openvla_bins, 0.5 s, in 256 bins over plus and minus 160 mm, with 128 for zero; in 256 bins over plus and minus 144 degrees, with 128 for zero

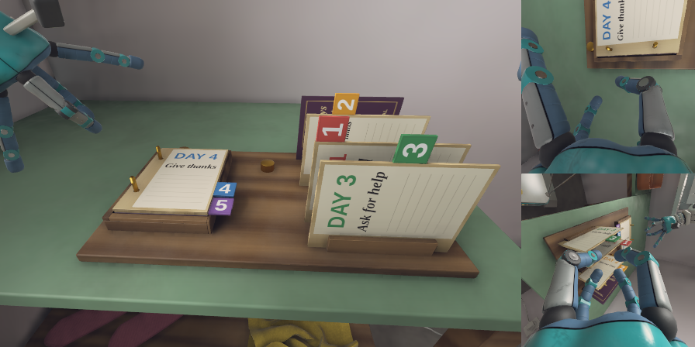R 213 -60 176, -79 47 40, -30 -86 41, 29, tips 0 -21 123, 21 0 123, 0 21 123, -21 0 123. L -225 -72 327, 38 53 76, 62 46 -63, 31, tips 0 23 123, 96 0 108, 0 -22 123, -96 0 108. Base. Head 12 34. Camera 233, 0 -83 -55

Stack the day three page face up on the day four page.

139 153 144 132 126 122 59 128 128 128 128 128 128 128 128 128 128 128 128 128 128 128 128 128 128 64 128 128 128 128 128 128 128 128 128 128 128 128 128 128 128 128 128
